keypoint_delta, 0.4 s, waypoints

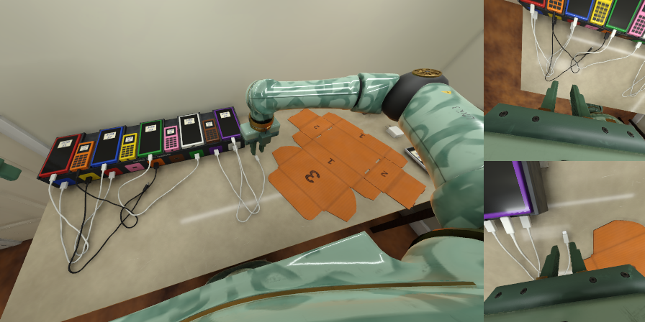R 54 446 350, 0 100 0, 93 0 38, 21. L -402 231 129, 0 100 1, 96 0 28, 25. Base. Camera 1266, 0 83 56, 100 0 0

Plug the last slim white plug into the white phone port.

R505544499499500500499500499 L500500500
